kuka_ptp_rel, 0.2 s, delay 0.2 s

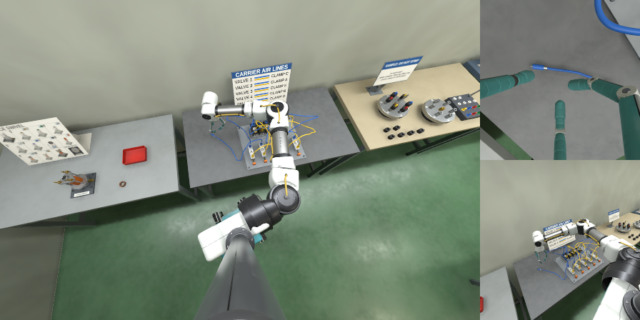R joints 89 35 -102 90 87 -76 -130, 649 -170 149, 4 1 -100, -99 -10 -4, 45, tips 0 -47 200, 17 10 199, -17 10 200. Torso joints 501. Base. Head -28 69. Camera 27 -34 1140, 32 -16 -93, -46 -89 0

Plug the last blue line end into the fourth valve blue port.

PTP_REL {A1 -2.67, A2 -2.67, A3 -0.16, A4 -4.89, A5 -0.64, A6 1.82, A7 -9.19}
GRIP(45.0)
